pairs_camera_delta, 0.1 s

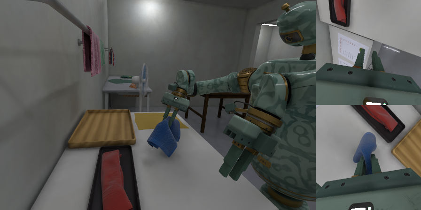R 37 76 702, -40 91 -14, -89 -35 28, 17. L 166 154 383, -45 88 13, 86 40 32, 22. Base. Camera 386, 6 -96 -26

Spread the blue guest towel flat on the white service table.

R: position x=+0 y=+0 z=+0 rotation rx=-0.3 ry=+0.4 rz=+0.5 grip=-2 | base forward=+0 left=+0 turn_left=+0.0
